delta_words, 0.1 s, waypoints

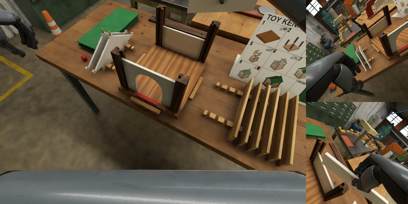R 246 269 585, 8 99 9, 2 -9 100, 3, tips 17 37 123, 24 57 125, 6 56 124, -13 55 121. L -381 302 360, 0 100 0, -42 0 -91, 22, tips 17 -27 124, 25 -66 125, 6 -66 124, -14 -66 121. Base. Head 0 60. Camera 613, 0 87 50, 100 0 0

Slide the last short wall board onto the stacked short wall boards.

R left 59 down 2 away 75 tipaway 4 cw 15 close 3t507541476i498475488m500487493r500494498 L right 0 tipaway 0t500500500i500500500m500500500r500501499 B500500500 E500499
